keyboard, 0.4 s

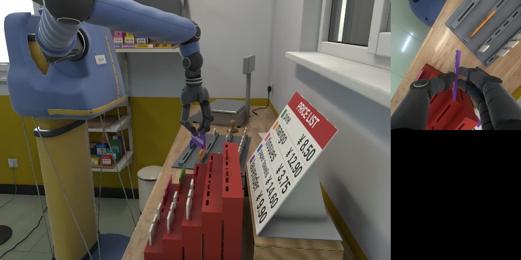R 6 375 1176, 7 100 4, 89 -7 44, 0, tips 0 -11 176, 15 12 177, -15 11 178. Base. Camera 586, 0 30 95, 100 1 0

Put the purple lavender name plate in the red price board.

> a3 r1 s64 e16
